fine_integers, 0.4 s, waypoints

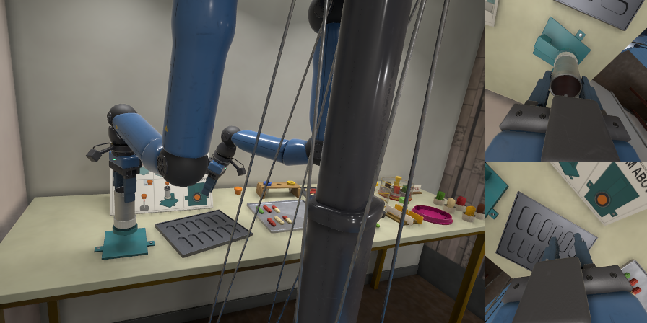R 449 -141 904, 30 16 -94, 47 -88 0, 32. L 472 168 954, 0 0 -100, -100 7 0, 54. Base. Camera -291 566 1298, 62 -74 -26, -75 -65 9
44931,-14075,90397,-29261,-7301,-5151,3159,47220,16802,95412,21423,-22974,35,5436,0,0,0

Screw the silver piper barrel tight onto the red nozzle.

44978,-14083,90369,-29261,-7299,-5140,3159,47145,16829,95144,9011,-30071,25,4545,-1,9,0
